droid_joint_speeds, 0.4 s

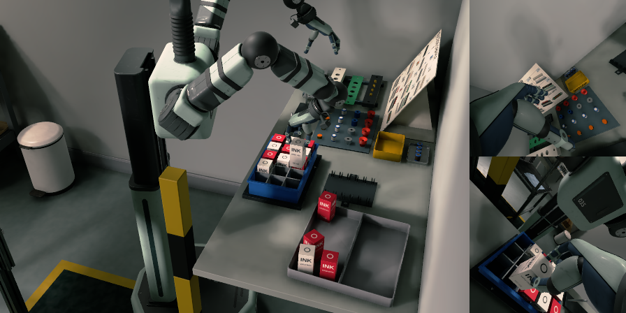R joints 138 4 19 97 -16 -75 -132, 397 -93 191, 0 -1 -100, -95 30 0, 22, tips 13 16 105, 13 63 106, 6 38 53, -9 36 47. L joints 170 36 34 117 51 -19 -19, 469 228 344, 0 0 -100, -100 0 0, 81, tips 13 10 103, 18 -89 104, 3 -89 105, -11 -90 102. Torso joints 762. Base. Camera 359 -1401 1076, -10 81 -58, 99 10 -3

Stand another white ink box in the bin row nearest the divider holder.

[-0.15, -0.14, -0.05, 0.00, -0.03, 0.17, -0.10, 0.91, -0.002, -0.006, 0.001, -0.002, 0.008, 0.001, 0.000, 0.000, 0.000, 0.000, 0.000, -0.002, 0.00, 0.00, 0.00, 0.00, 0.00, 0.00, 0.00, 0.00, 0.000, 0.000, 0.000, 0.000, 0.000, 0.000, 0.000, 0.000, 0.000, 0.000, 0.000, 0.000, 0.000, 0.000, 0.000, 0.000]
